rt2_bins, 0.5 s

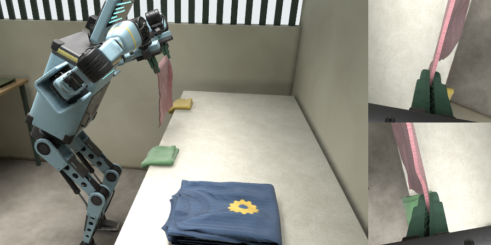R 440 -120 1171, 34 21 -92, 94 0 35, 3. L 442 151 1169, 35 -12 -93, -93 0 -36, 3. Base. Camera 729 -1481 1540, -11 90 -41, 99 12 0

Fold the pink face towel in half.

0 128 128 128 128 128 128 255 128 128 128 128 128 128 255 128 128 128
